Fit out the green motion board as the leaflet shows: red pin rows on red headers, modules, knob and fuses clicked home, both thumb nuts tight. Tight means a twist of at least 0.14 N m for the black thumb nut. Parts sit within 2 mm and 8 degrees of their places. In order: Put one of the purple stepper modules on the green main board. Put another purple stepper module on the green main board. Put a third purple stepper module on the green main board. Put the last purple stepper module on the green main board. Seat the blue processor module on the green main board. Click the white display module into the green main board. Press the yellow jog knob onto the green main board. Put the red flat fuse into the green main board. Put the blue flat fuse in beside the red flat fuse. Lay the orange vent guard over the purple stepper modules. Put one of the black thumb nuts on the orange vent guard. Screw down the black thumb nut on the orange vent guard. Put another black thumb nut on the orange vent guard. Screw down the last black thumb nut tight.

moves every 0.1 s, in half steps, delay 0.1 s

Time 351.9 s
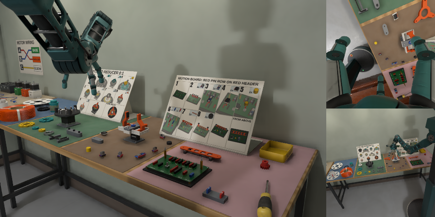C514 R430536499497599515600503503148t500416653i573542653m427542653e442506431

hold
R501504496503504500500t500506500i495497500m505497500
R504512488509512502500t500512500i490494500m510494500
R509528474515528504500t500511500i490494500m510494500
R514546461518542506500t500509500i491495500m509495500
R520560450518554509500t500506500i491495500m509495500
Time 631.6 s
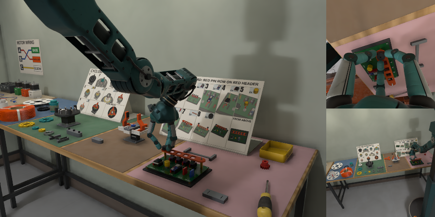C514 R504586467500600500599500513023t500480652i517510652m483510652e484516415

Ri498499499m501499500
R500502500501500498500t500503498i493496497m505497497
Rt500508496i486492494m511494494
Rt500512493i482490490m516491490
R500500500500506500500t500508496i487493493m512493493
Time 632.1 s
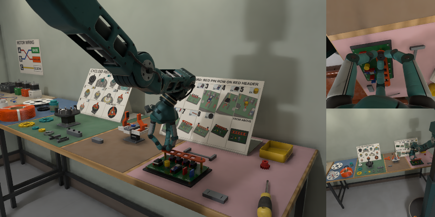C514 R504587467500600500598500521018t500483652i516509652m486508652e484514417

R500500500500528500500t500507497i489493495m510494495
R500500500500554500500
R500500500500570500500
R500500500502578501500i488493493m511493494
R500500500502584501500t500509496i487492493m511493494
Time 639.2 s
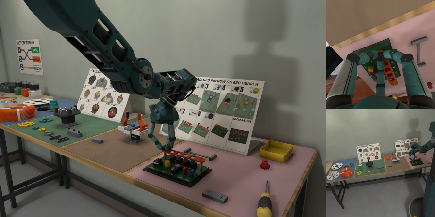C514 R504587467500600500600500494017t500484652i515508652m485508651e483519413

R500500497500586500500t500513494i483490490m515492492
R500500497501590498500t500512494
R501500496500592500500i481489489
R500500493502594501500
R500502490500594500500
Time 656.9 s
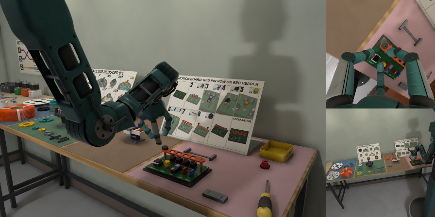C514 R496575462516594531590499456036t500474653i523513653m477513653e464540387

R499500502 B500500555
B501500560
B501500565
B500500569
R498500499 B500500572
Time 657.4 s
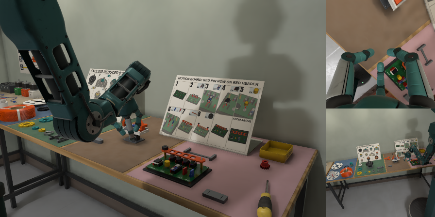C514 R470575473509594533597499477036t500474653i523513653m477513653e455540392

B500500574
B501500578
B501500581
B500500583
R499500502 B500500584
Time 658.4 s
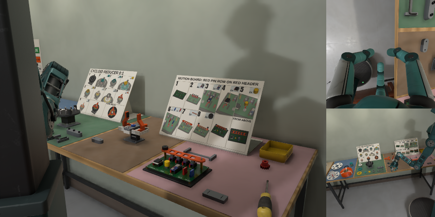C514 R391575471488594533593498538036t500474653i523513653m477513653e426540397

B500500583
B500500582
B500500579
B501500576
B501500573
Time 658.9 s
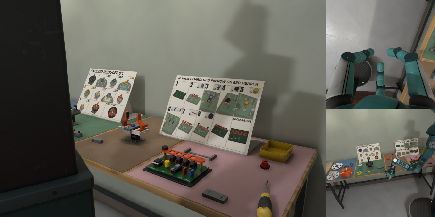C514 R355575452479594528577498564036t500474653i523513653m477513653e411540392

B500499570
B500499566
B500499561
R502500501 B500499557
R502500501 B500499552
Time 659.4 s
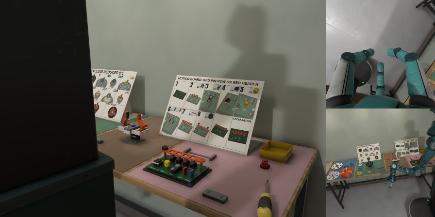C514 R332575429473594521559498581036t500474653i523513653m477513653e401540385

B501499546
B501499541
B501499536
R502500501 B500499530
B500499523
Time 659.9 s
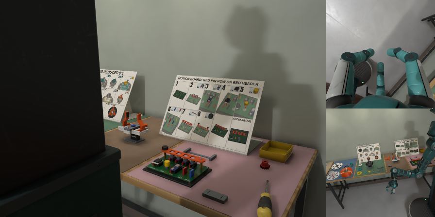C514 R320575413470594517545498589036t500474653i523513653m477513653e395540379

B500499516
R500500503 B500499510
hold
B502499498
B506499491
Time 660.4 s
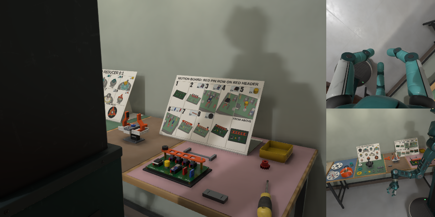C514 R318575408469594515541499591036t500474653i523513653m477513653e393540377

R500500500 B510499485
B514499480
B518499474
B522499469
R500500503 B526499464
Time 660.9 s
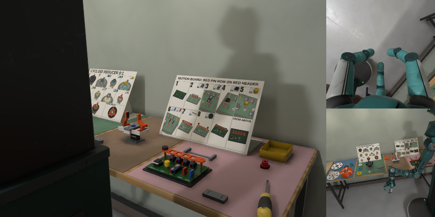C514 R318575422470594518549498587036t500474653i523513653m477513653e391540383

B529499459
B532499453
B535498447
B538498442
R500502503 B541498438
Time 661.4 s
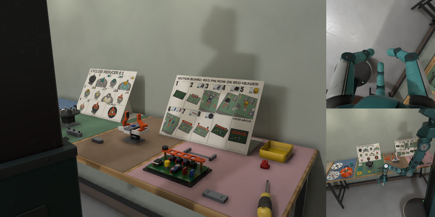C514 R322575455475594524565498576036t500474653i523513653m477513653e385540401

B543498434
B545497428
R502500501 B547497425
B548497423
B549497421
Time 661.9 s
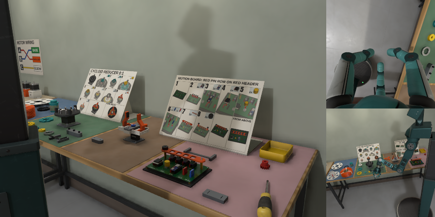C514 R336575497482594530583498555036t500474653i523513653m477513653e383540428

R502500501 B550497419
B551496417
B551496416
B550496417
B550496419
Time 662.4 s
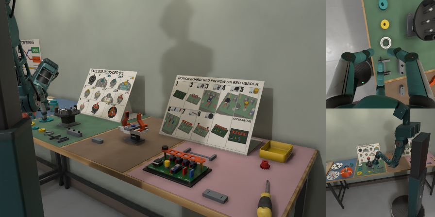C514 R367575539492594534596499526036t500474653i523513653m477513653e390540458

B549496420
B548496422
B546496425
B544497429
B542497433
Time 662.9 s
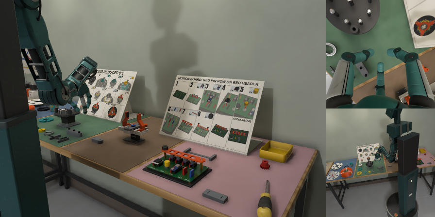C514 R408575567503594534600499496036t500474653i523513653m477513653e405540484

B540497435
B537497440
B534498447
B531498453
B527498458
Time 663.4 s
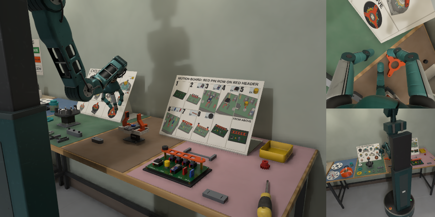C514 R445575580511594533596499473036t500474653i523513653m477513653e423540500

B524499464
R497498498 B520499472
B516499476
R497500500 B511499482
B507499488
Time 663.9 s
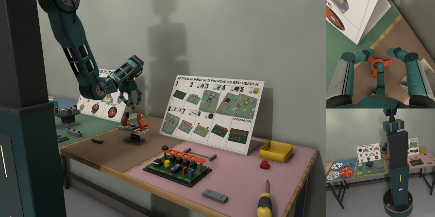C514 R465575584515594531592499461036t500474653i523513653m477513653e434540508

B504499494
hold
hold
hold
R505502504504492495500 B500500500
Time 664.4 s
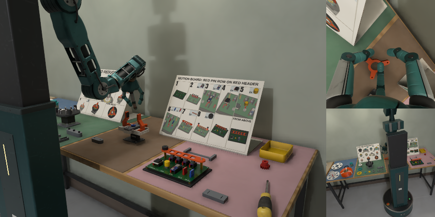C514 R467575585515594531591499460036t500474653i523513653m477513653e436540509

R511504508506480489500
R520504513506466482500
R527506518506452475500
R532508521504444468500
R532508521502442464500
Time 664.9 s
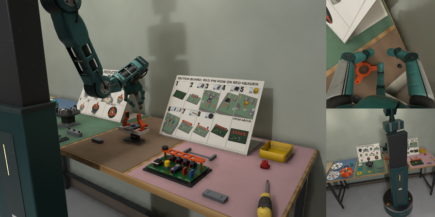C514 R472576588519589542598485488036t500474653i523513653m477513653e438539511

R529506522499442464500
R529508522497442463500
R528508523493442462500
R526508522490442463500
R523508522486442465500
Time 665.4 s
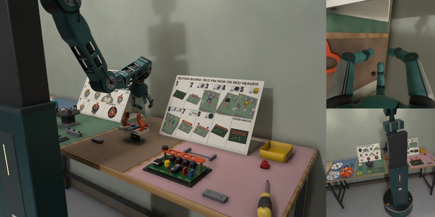C514 R480579595522583552580454539036t500474653i523513653m477513653e442536518

R523510520483444465500
R520508517480442467500
R516506512476442469500
R512504504474442471500
R509502494473442472500
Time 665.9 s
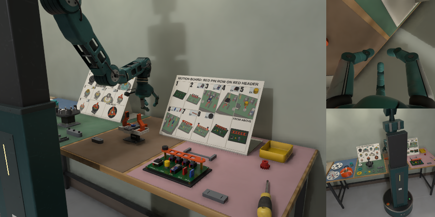C514 R485581599520585549530447579036t500474653i523513653m477513653e445530528

R508498486474442475500
R507496478472442477500
R504492471473440480500
R501490468473440482500
R502492471476438485500
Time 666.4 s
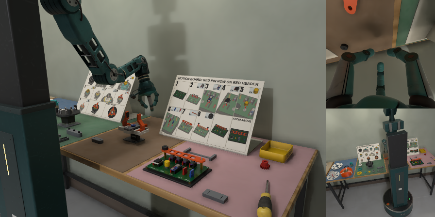C514 R487580593514592537471468590036t500474653i523513653m477513653e443529530

R500492477477436488500
R496496482476436492500
R496498489476436495500
R497502498477436500500
R496504505476436505500
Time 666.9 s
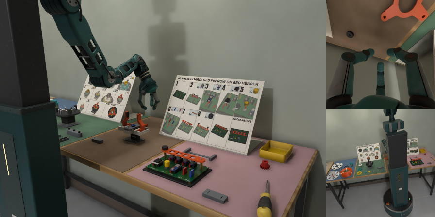C514 R486579588504597522422489562036t500474653i523513653m477513653e440532527

R500506510478436509500
R503510512480436510500
R514514511483436510500
R525516506487436508500
R545514493492434504500
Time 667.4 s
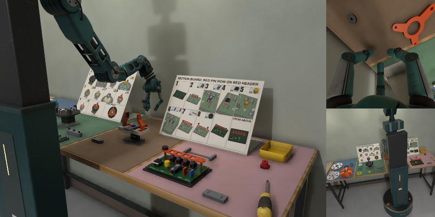C514 R488582590489599501401489508036t500474653i523513653m477513653e444527532

R560514480498434499500
R573516462504442491500
R575516453509452484500
R560514460509470484500
R539510471508488489500
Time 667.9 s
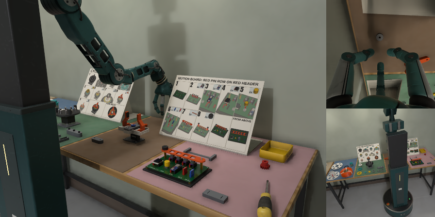C514 R505586582496600497410495457036t500474653i523513653m477513653e450529526

R518506486505496494500
hold
hold
hold
R504516495
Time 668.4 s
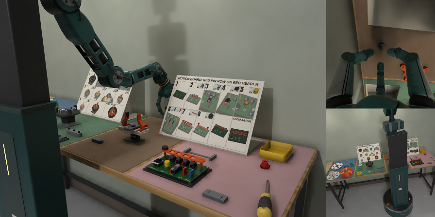C514 R509587580500600500411500454036t500474653i523513653m477513653e450531522

R506530492
R508538493
R506540495
R502536497
R498530499
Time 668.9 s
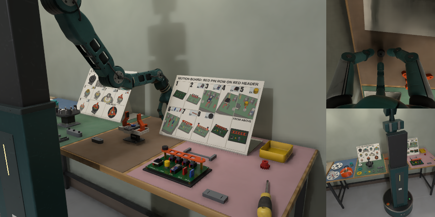C514 R510596578500600500411500454036t500474653i523513653m477513653e451531522

R499516502
hold
hold
Rt500504500i497498500m503498500
Rt500506500i495497500m505497500
Rt500506500
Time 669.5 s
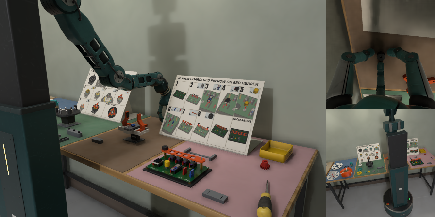C514 R510598578500600500411500454036t500475653i523513653m477513653e451530522

R500504500t500506500i494497500m505497500
Rt500506500i494497500m505497500
Rt500506500i494497500m505497500
Rt500506500i493496499m505497500
Rt500506500i493496499m505497500
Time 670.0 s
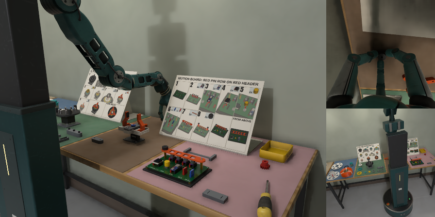C514 R510598578500600500411500454021t500485653i520511654m485509653e451530522

Rt500503498i494497497m503498498
Rt500506496i489494495m509495495
Rt500510494i484491492m513492492
Rt500512494i483490491m515492491
hold
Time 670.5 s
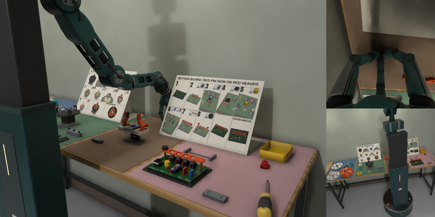C514 R510598578500600500411500454017t500487652i518510653m486508653e451530522

R499504502m514492492
hold
hold
R499494502
R499484502
R496472505500500497500
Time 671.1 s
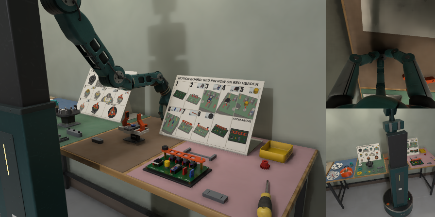C514 R510597578500600500411500454016t500487652i518510653m487508652e451531522

R487464510499500494500
R463468523498498489500
R443474530499496482500
R432472517505496476500
R435464497511500476500
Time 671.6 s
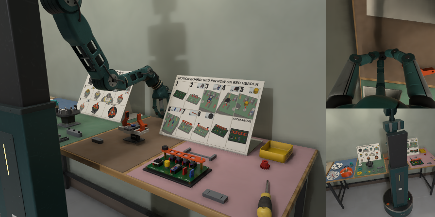C514 R502589583511599500413510453016t500487652i518510653m487508652e444534521

R454456468518504479500
R478454446524504485500
R510460440523502492500
R534468448522500497500
R539478464517498498500
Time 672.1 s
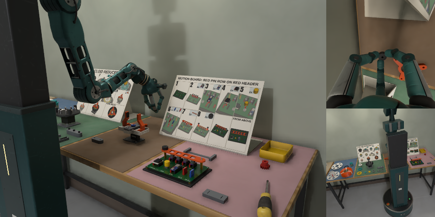C514 R496578573525595518414531458016t500487652i518510653m487508652e430543503

R532488481511496498500
R518494493
hold
hold
hold
R496496495501510498500
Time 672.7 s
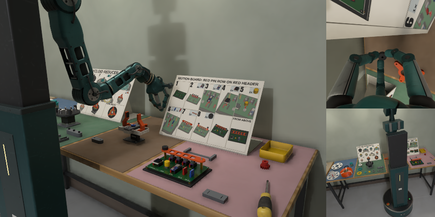C514 R501576569525593526415534459016t500487652i518510653m487508652e430544499

R493492490504522498500
R488490479506536499500
R484488468510550500500
R486486462514558501500
R491486458518562503500
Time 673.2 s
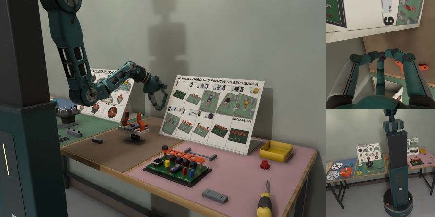C514 R499573565532592523408536484016t500487652i518510653m487508652e427544497

R495486454519564504500
R499488452520564503500
R501490451522562504500
R505494449524562505500
R511494446526562505500
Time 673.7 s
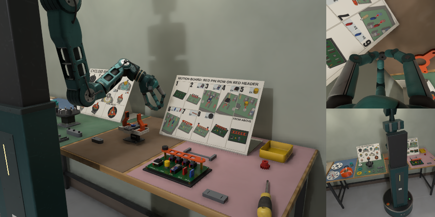C514 R499570552542589518415530544016t500487652i518510653m487508652e425545497

R516496442526562505500
R521500438528560506500
R529504434530560507500
R535506429528560509500
R543510425531560508500
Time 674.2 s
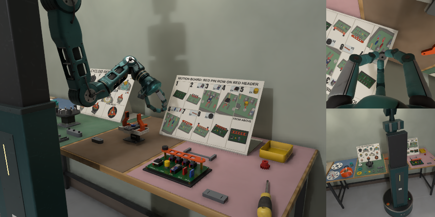C514 R504569536547587517453508588016t500487652i518510653m487508652e428544496

R551514421530560507500
R555518419530560507500
R557520420528560506500
R557520423528560503500
R552520427527560500500
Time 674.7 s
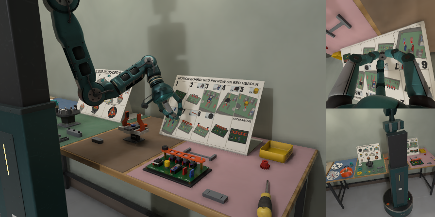C514 R518573515549586514508479597016t500487652i518510653m487508652e437543495

R549520431526558499500
R545518436527558498500
R542518444528560496500
R537516447530560497500
R534514451531558498500
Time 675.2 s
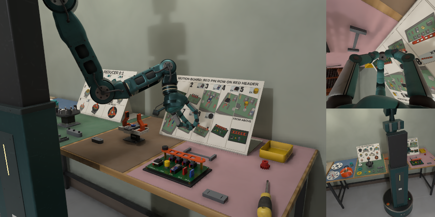C514 R532579497556583507557456570016t500487652i518510653m487508652e447540492

R532512454534556498500
R529512454536556499500
R525510456536556502500
R521508458536556505500t500510495i484491492m515493492
R518504459537556507500m515493492
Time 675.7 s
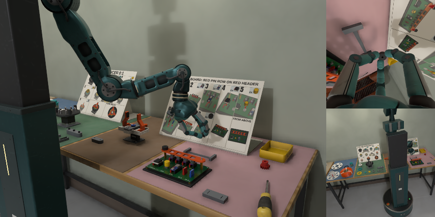C514 R541582484558582502581442514016t500487652i518510653m487508652e457537486

R514502458537556510500m515493492
R509500457536556512500m515493492
R505498456535556513500m515493492
R502494454534558515500m515493492
R497494453531558518500m515493492
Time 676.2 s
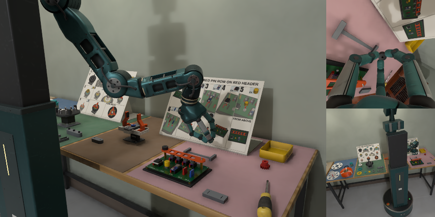C514 R544583473550587502577457453016t500487652i518510653m487508652e465531477

R493492452527558520500m515493492
R489490452526558522500m515493492
R484488451522560524500m515493492
R483486450519560524500m515493492
R480486450515560526500m515493492
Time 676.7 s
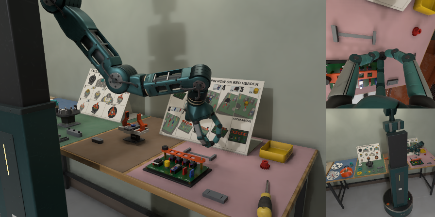C514 R542581460532595501544487411016t500487652i518510653m487508652e469526467

R474486451511560528500m515493492
R470488453507556530500m515493492
R468492459506550529500m515493492
R476506472502532521500m515493492
R488520486499516512500m515493492
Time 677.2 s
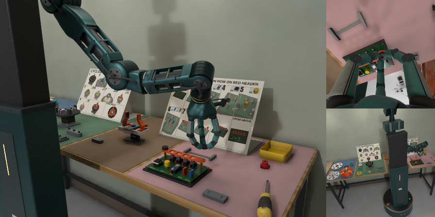C514 R535578447506600500493501400016t500487652i518510653m487508652e471522459

R495526496m515493492
R498522499m515493492
R500514500m515493492
Rm515493492
Rm515493492
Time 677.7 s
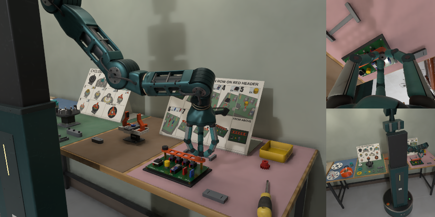C514 R533583445500600500486500401016t500487652i518510653m487508652e471521458

Rm515493492
Rm515493492
R500502500m515493492
R500502500502500501500m515494492
R501504498m515494492
R501506498m515494492
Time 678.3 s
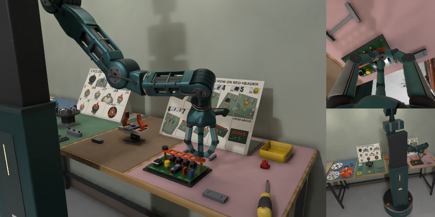C514 R533583445500600500486500401016t500487652i518510653m487508652e472521458

R500506500m515494492
R500506500m515494492
R499508502m515494492
R500506500m515494492
R500504500m515494492
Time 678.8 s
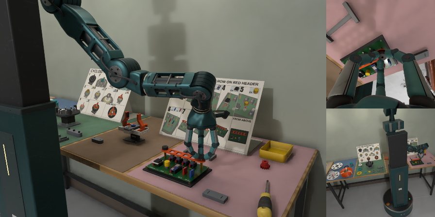C514 R533585445500600500486500401016t500487652i518510653m487508652e472521458

Rm515494492
Ri483491492m515494492
Ri484492492m515494492
R498500499t500512494i482491491m517493491
R498502499t500513494i481490490m518492490
R500504500500506500500t500513493i480490489m518492489
R500502500500530500500i480490489m518492489
R500502500500558500500i480490490m518492490
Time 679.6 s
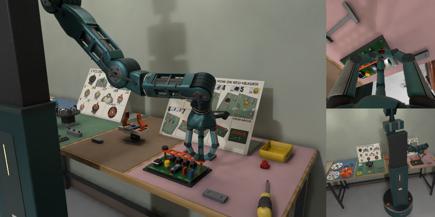C514 R533586445500600500485500401016t500487652i518510653m487508652e472521458

R502502501500570500500i481490490m518492490
R500502500500572500500i481490490m518492490
R501502498500574500500i481490490m518492490
R501502498500574500500i481490490m518492490
R501502498500574500500i481490490m518492490
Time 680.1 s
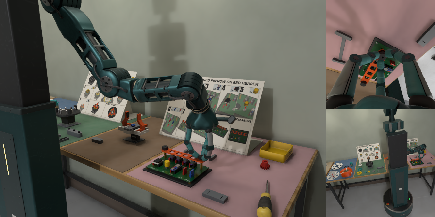C514 R534586445500600500431500427015t500487652i517510653m487508652e463529463

R501502498500574500500i481490490m518492490
R501502498498572499500i481490490m518492490
R500502497498572499500i481490490m518492490
R500502497500572500500i481490490m518492490
R500502497500568500500t500510496i485492493m514494493
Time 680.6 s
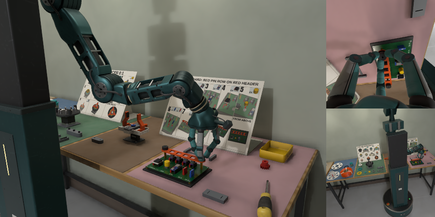C514 R534586445500600500401500487015t500487652i517510653m487508652e457535469

R498500499498542499500t500503499i495497498m505498498
Rt500499500i501500500m499500500
R500502500500502500500i501501500
Rt500499499i502501499m499501499
Rt500498500i502501500m498501500
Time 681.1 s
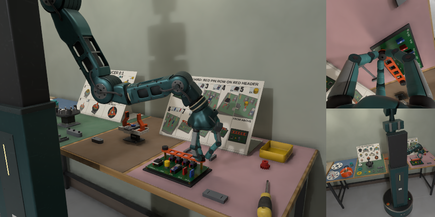C514 R534586444500600500402500519019t500486652i519511653m485509653e456536471

Rt500492500i505503500m495503500
Rt500492500i503502500
Ri501500500
Rt500498500i497499500
R500498500500494500500t500501500m501500500
